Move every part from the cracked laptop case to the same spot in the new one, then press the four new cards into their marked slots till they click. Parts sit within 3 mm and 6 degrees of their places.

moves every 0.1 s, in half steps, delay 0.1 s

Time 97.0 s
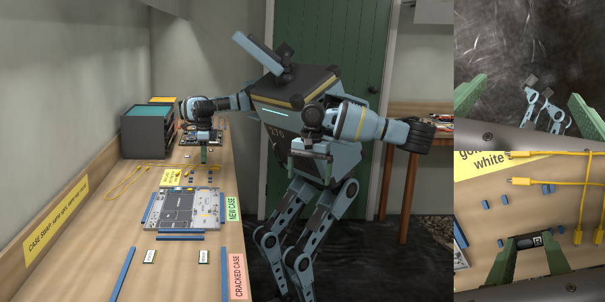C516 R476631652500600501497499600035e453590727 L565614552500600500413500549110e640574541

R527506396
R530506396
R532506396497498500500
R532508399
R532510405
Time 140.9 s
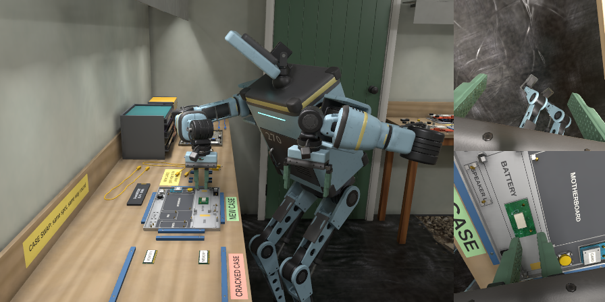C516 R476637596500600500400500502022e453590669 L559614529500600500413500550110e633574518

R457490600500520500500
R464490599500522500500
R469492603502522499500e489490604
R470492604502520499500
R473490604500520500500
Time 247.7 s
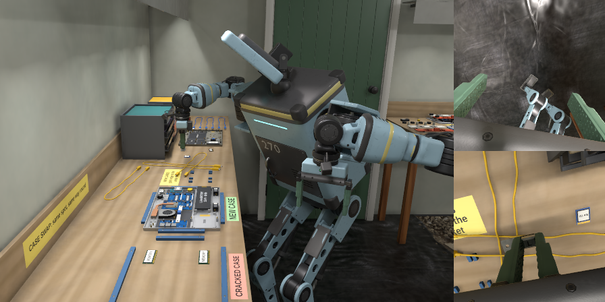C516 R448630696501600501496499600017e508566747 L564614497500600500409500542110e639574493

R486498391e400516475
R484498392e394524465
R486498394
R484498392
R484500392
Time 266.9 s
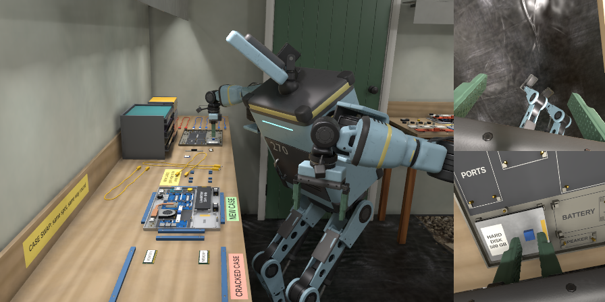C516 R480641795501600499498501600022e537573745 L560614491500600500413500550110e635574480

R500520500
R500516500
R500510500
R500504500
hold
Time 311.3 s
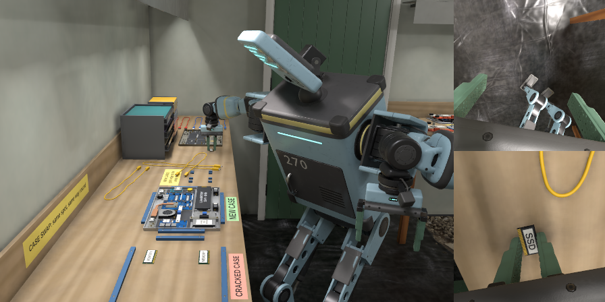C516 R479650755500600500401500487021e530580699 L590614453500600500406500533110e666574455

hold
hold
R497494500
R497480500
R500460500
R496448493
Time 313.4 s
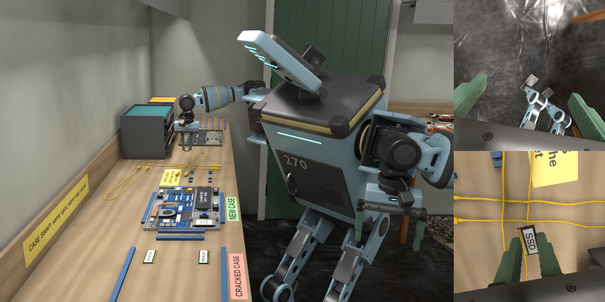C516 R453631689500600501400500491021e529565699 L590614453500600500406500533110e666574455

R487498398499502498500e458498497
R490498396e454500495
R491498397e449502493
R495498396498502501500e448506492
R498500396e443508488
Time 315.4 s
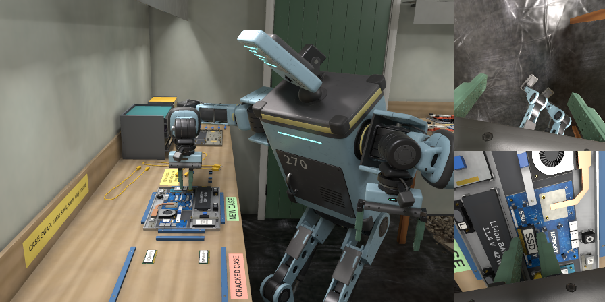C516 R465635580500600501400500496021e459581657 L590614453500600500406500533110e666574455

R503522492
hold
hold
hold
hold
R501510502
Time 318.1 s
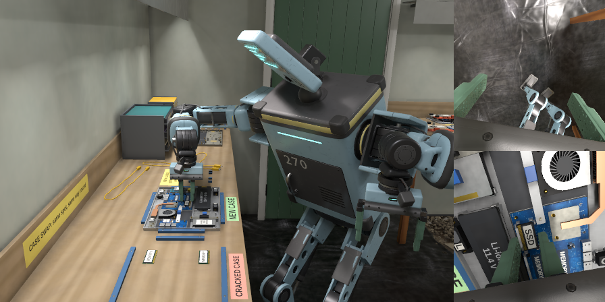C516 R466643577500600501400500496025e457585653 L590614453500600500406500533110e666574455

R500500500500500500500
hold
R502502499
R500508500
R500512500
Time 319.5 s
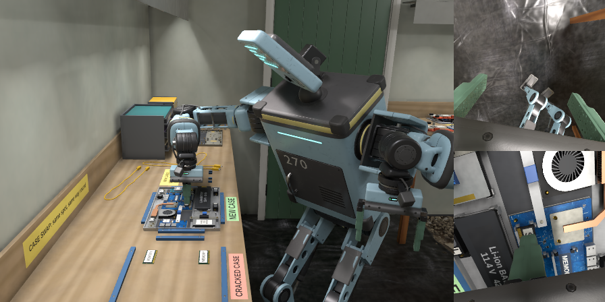C516 R466646577500600501400500497000e457586653 L590614453500600500406500533110e666574455

R498526501
R498528501
R498532501
hold
hold
R500522500
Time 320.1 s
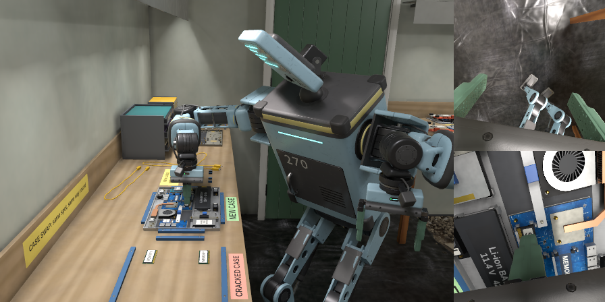C516 R466646577499600500400499497000e457586653 L591614453500600500406500533110e666574455

R500510500
R500496500
R500482500
R500462500
R501452492
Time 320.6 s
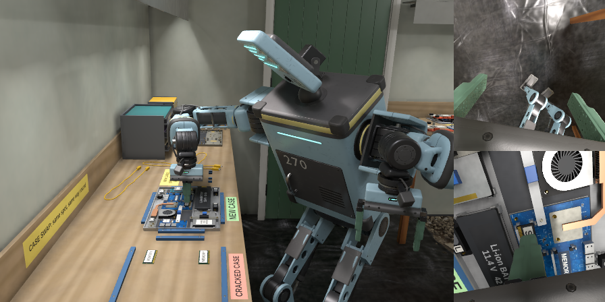C516 R466643577500600501400500497000e457585653 L590614453500600500406500533110e666574455

R509460461e479492457
R517470425500500500537e465500419
R522478405
R525484400
R524488398
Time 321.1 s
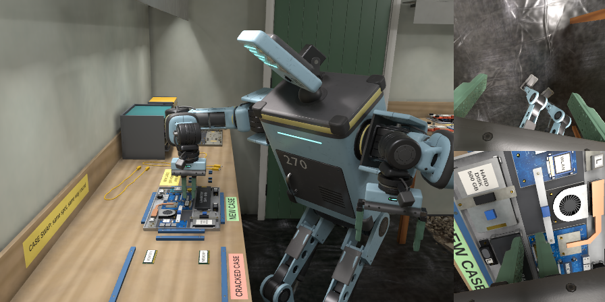C516 R470634560500600501400500497025e451585637 L590614453500600500406500533110e666574455

R524492395
R524496395e496500390
R525498397
R525500397497500500500
R525504397
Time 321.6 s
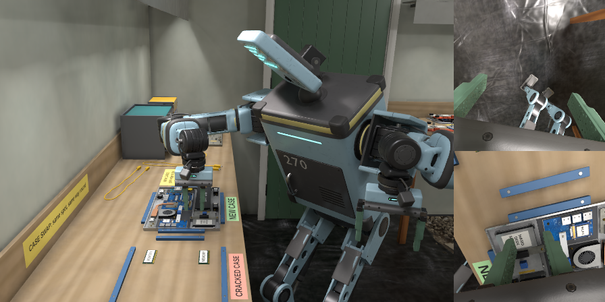C516 R476632532500600501400500497037e449586606 L590614453500600500406500533110e666574455

R524506398
R524508398
R522512400
R522514405e541496418
R517520425
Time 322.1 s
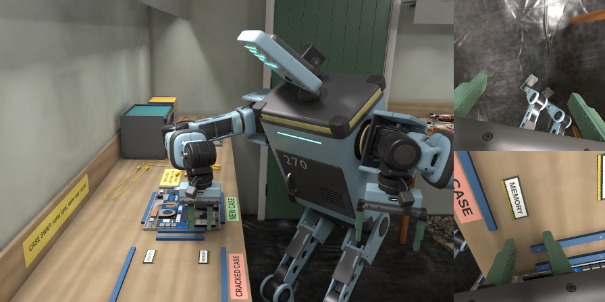C516 R483635504500600501400500497037e457588579 L590614453500600500406500533110e666574455

R511528446
R505530472
R501522489
hold
R500504500
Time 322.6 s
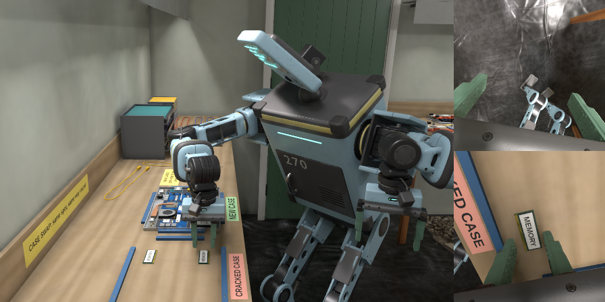C516 R486641494500600500400500497037e464589568 L590614453500600500406500534110e666574455

hold
hold
R500514503
R500526503
R500530503500498500500
R501526502
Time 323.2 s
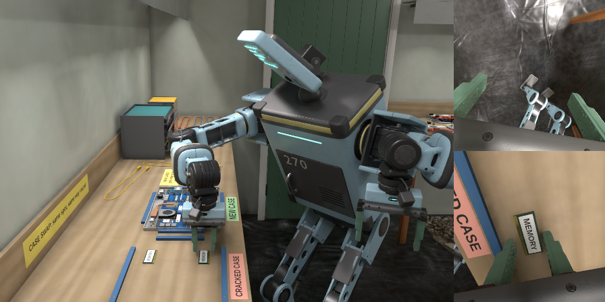C516 R486645494500600500400500497037e464591568 L590614453500600500406500533110e666574455

R501522502
R500518500
R500514500
R500512500
hold
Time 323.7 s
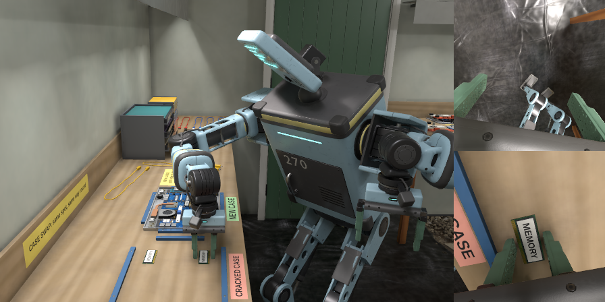C516 R486649494500600500400500496037e465594569 L590614453500600500406500533110e666574455

hold
hold
R500506500
R500504500500500500489
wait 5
R500492500
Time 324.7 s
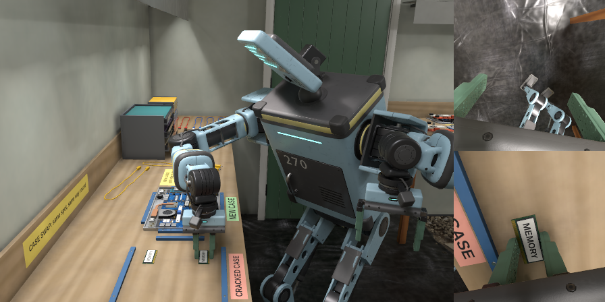C516 R486649494500600500400500496029e465594569 L590614453500600500406500533110e666574455

R500480500
R500462500
R498450507
R489452533e475470529
R479460562
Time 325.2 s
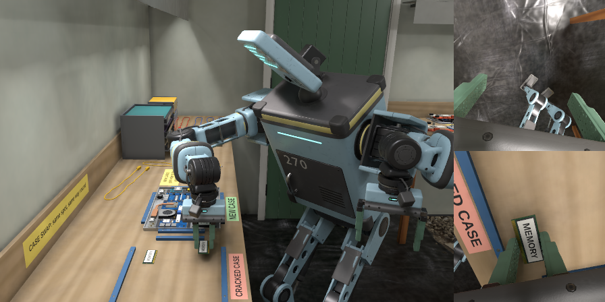C516 R485641496500600500400500496029e464591569 L590614453500600500406500533110e666574455

R474470583
R471478593
R470484597
R470486597
R470490597
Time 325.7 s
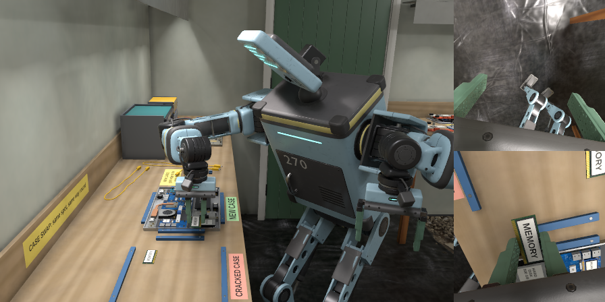C516 R478634519500600499400500496029e453587589 L590614453500600500406500533110e666574455

R470492597e481488598
R470492597
R470494597
R470498597
R468500598503500500500
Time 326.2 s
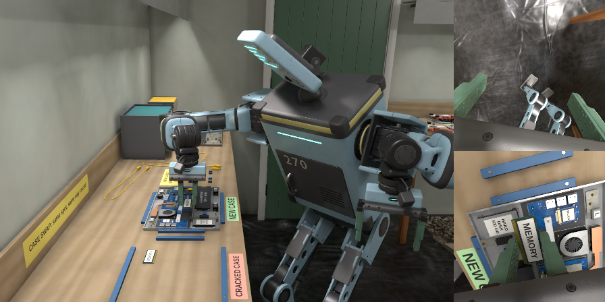C516 R469632546500600499400500496029e448585617 L590614453500600500406500533110e666574455

R468502598
R470504597
R470506597
R468508595
R471508593
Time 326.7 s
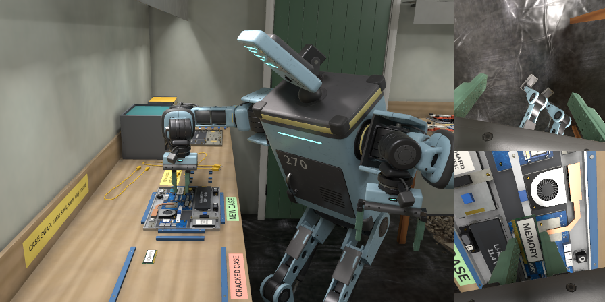C516 R461633573500600500400500496029e454583647 L590614453500600500406500533110e666574455

R473510586
R477520569
R483528548
R491526526
R497520508
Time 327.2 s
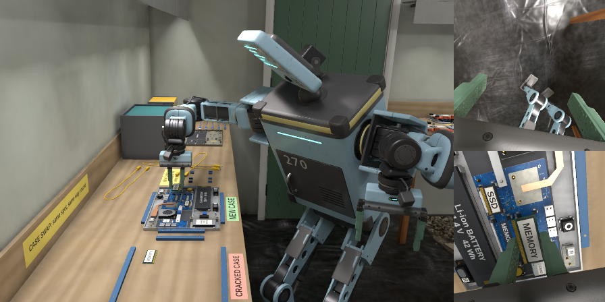C516 R455638592500600500400500496029e465579667 L590614453500600500406500533110e666574455

R498510501
R500504500
hold
hold
R500510500
R500518500500502500500
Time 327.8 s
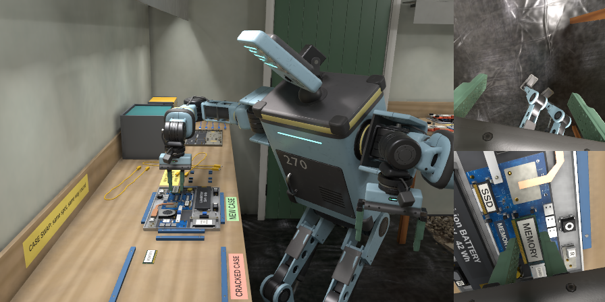C516 R454640592500600500400500496029e466579668 L590614453500600500406500533110e666574455

R500520500
R500518500498500501500
R500516500
R500514500
R500512500
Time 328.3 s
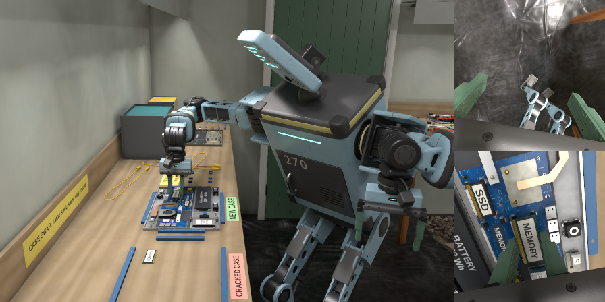C516 R455645592500600500400500497029e466580668 L590614453500600500406500533110e666574455

R500510500
hold
hold
hold
R500502500500500500510
R500502500500500500504
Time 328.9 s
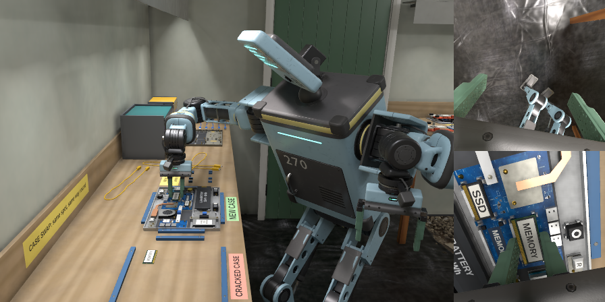C516 R454646592500600500400500497029e466580668 L590614453500600500406500533110e666574455

R500498500
R500488500
R500482500
R499484498502500499500
R497490497
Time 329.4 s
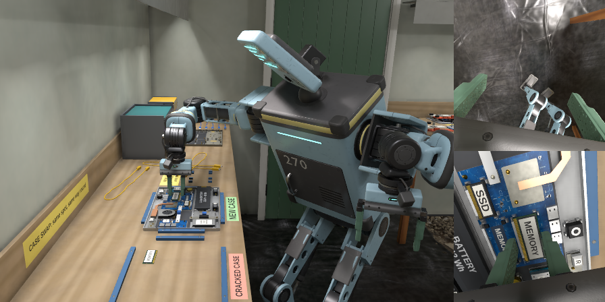C516 R455645592500600500400500497033e466580668 L590614453500600500406500533110e666574455

hold
hold
R500500500500500500467
hold
hold
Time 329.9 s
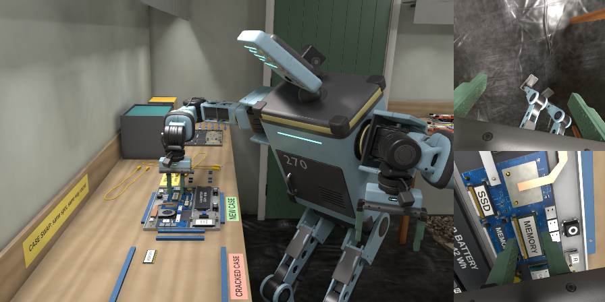C516 R454643592500600500400500497026e466580667 L590614453500600500406500533110e666574455

hold
hold
hold
hold
R501506502
R501514502
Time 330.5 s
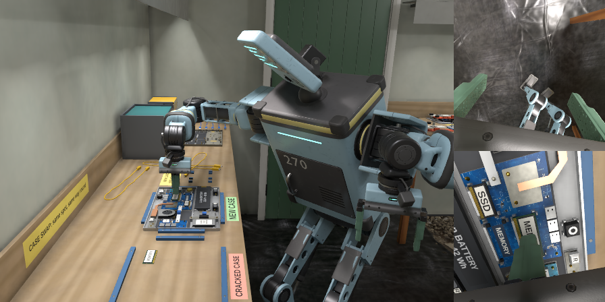C516 R454643592500600500400500497000e466580667 L590614453500600500406500533110e666574455

R498516501
R497512500
hold
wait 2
R500510500
R500516500
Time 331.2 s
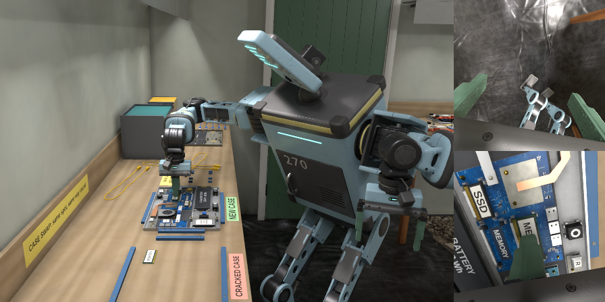C516 R454646592500600500400500497000e466580667 L590614453500600500406500533110e666574455

R500520500
R500524500
R500528500
R500532500
hold
hold
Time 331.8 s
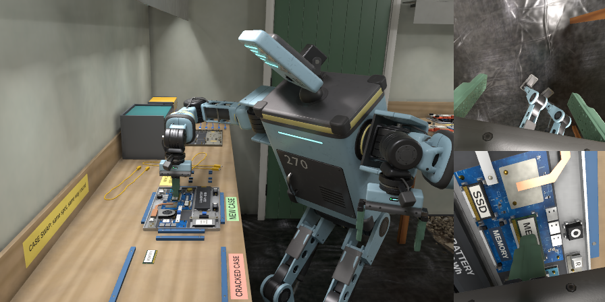C516 R454646592499600500400499497000e466580667 L591614453500600500406500534110e666574455

R500520500
R500508500
R500496500
R502480499
R500460497
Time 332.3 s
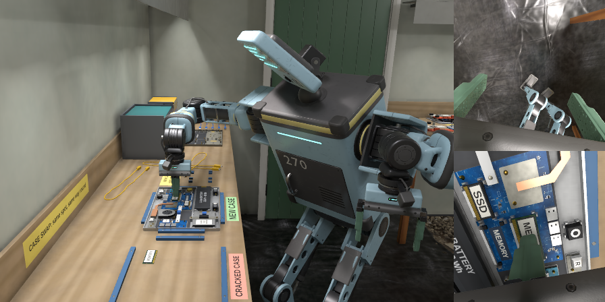C516 R454645592501600501400501497000e466580667 L590614453500600500406500533110e666574455

R499452490
R496458456e471500459
R495470420500502500537
R492478399
R496484393
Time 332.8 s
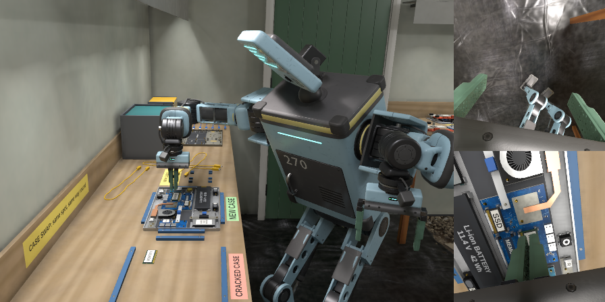C516 R453635580500600501400500498010e460580659 L590614453500600500406500533110e666574455

R496488393
R494492395
R493494393e474504393
R493494393
R494498395
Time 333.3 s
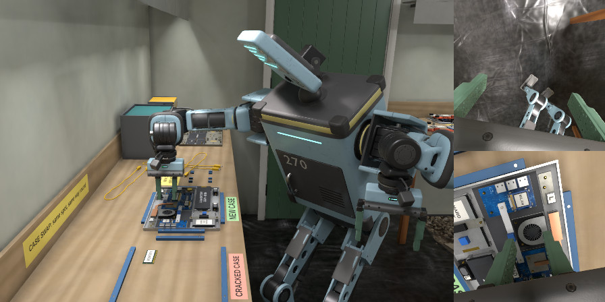C516 R452632550500600501400500498037e449584630 L590614453500600500406500533110e666574455

R496502393
R493504393
R493506393
R493508393498502501500
R494510395e528496403
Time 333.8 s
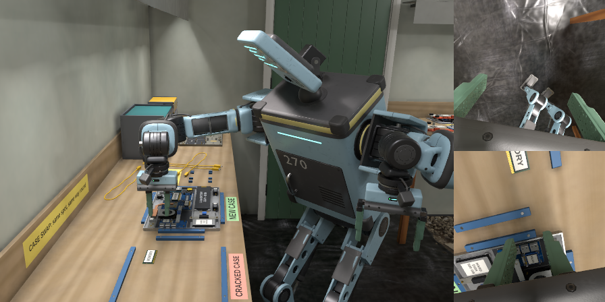C516 R450633521500600501400500498037e450585600 L590614453500600500406500533110e666574455

R493514396e535490402
R494516403
R493522421
R493528443
R495530470
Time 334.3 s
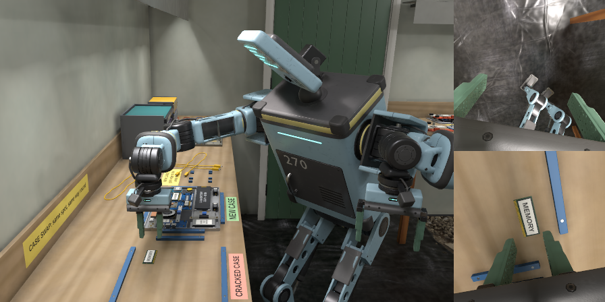C516 R449637496500600501400500499037e460584573 L590614453500600500406500533110e666574455

R498524488
R499512498
R500504500
hold
hold
R501514502
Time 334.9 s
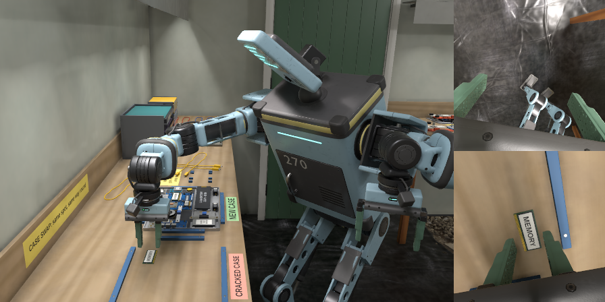C516 R449641493500600500400500499037e463586569 L590614453500600500406500533110e666574455

R501528502
R501530502
R502524499
R500522500
R500520500
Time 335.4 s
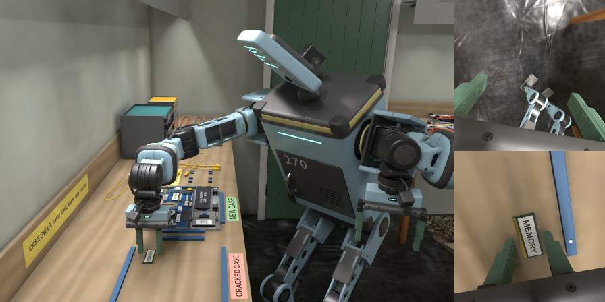C516 R449647493500600500400500499037e464589569 L590614453500600500406500533110e666574455

R500514500
R500510500
R500508500
hold
hold
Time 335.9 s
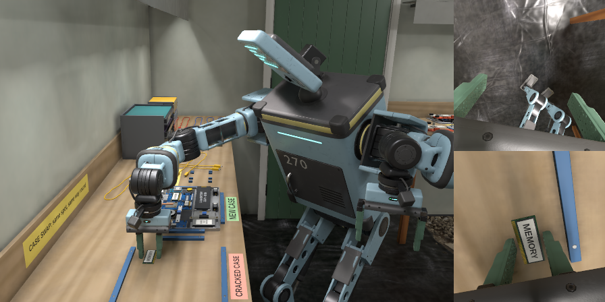C516 R449649493500600500400500499037e464591569 L590614453500600500406500533110e666574455

R500506500
R500504500500498500489
hold
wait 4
R500492500
R500478500
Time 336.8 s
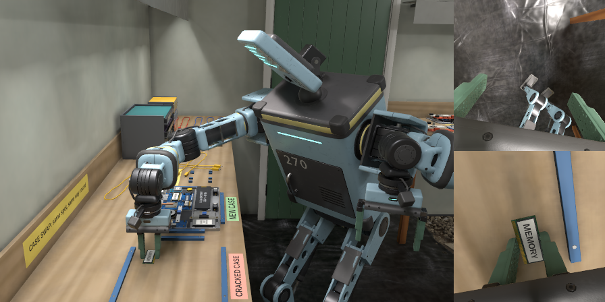C516 R449649493500600501400500498029e464591569 L590614453500600500406500533110e666574455

R500456503
R502444512
R508450543e466476550
R512462579
R515474600
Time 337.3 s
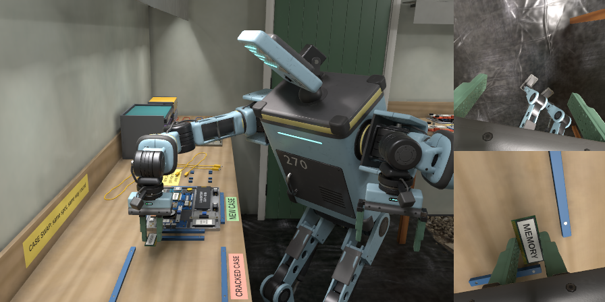C516 R450638500499600500400499498029e460586574 L590614453500600500406500533110e666574455

R517480606
R518486608
R518488608
R518490608e483494604
R517492609e490490606
